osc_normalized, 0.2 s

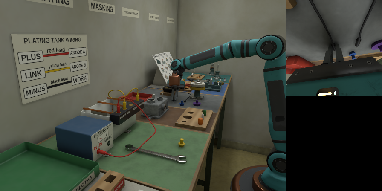R 701 -51 15, -7 46 -88, -99 -15 0, 10. Camera 263 1226 415, 44 -85 -27, -89 -46 0

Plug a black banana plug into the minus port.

[0.006, 0.001, 0.154, 0.000, 0.000, 0.000, 1.00]
